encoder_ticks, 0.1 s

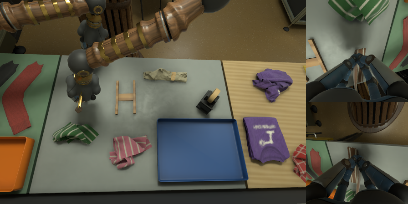R joints 15 61 -117 122 58 -100 72, 317 3 91, 0 -28 -96, 72 67 -19, 0, tips 0 -8 183, 8 1 183, 0 11 181, -12 -2 180. L joints 31 78 -118 103 75 -51 -149, 585 -1 90, 0 -28 -96, 70 -68 19, 2, tips 0 8 181, 6 -3 182, 0 -14 177, -11 1 175. Torso joints 479. Base. Camera 890 266 800, -37 7 -93, 1 100 7
2217,2739,720,3432,2707,906,2862,0,0,-8,183,8,1,183,0,11,181,-12,-2,180,2404,2932,707,3215,2896,1471,353,2,0,8,181,6,-3,182,0,-14,177,-11,1,175,479,0,0,2048

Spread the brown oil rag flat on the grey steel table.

2154,2747,725,3374,2742,914,2873,0,0,24,161,-36,0,152,0,-28,151,25,0,152,2449,2912,693,3213,2900,1515,300,0,0,-20,161,-37,0,152,0,18,155,17,0,156,478,0,0,2048
